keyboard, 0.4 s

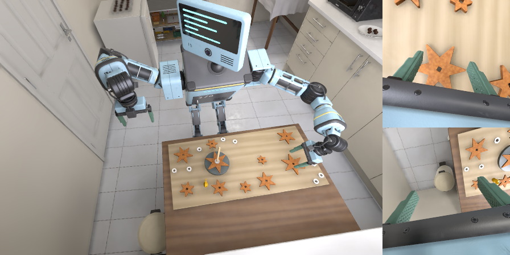R -259 617 475, 0 100 0, 99 0 14, 110. L 523 937 430, -53 85 3, 5 -1 100, 82. Base. Camera 1769, -4 82 57, 100 5 0

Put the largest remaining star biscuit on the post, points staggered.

L> d52 f12 s4 e4 l1
